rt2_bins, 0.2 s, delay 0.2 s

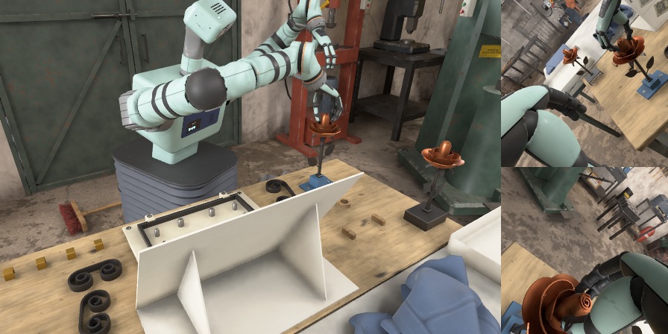R 532 90 232, 0 -1 -100, 60 80 0, 28, tips 13 19 104, 18 59 106, 3 60 105. L 403 320 332, 0 0 -100, -91 42 0, 77, tips 13 6 104, 18 -84 105, 3 -84 105. Base. Camera 891 -830 576, -49 73 -47, 83 56 1

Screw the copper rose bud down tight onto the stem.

0 128 129 129 129 128 184 201 128 130 128 128 126 128 128 126 128 128 128 128 128 128 128 9 128 128 128 128 128 128 128 128 128 128 128 128
